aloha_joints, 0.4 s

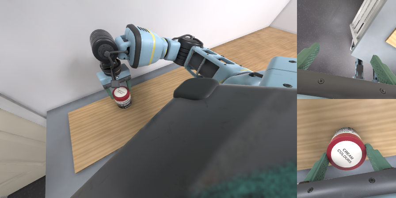R joints 107 39 -70 111 -96 104 82, 477 -173 898, 0 0 -100, 24 97 0, 76. L joints 6 114 39 132 115 -85 53, 359 318 999, -1 0 -100, 0 -100 0, 110. Torso joints 360. Base. Head -46 54. Camera 180 -52 1251, 41 -42 -81, -72 -70 0
[0.113, 1.990, 0.682, 2.297, 2.011, -1.484, 0.930, 1.00, 1.859, 0.684, -1.225, 1.931, -1.680, 1.817, 1.439, 0.69, 0.360, 0.000, 0.000, 0.000, -0.800, 0.949]

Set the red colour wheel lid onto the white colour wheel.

[0.110, 1.993, 0.682, 2.293, 2.011, -1.483, 0.928, 1.00, 1.820, 0.678, -1.197, 1.931, -1.709, 1.828, 2.089, 0.62, 0.360, 0.000, 0.000, 0.000, -0.799, 0.948]
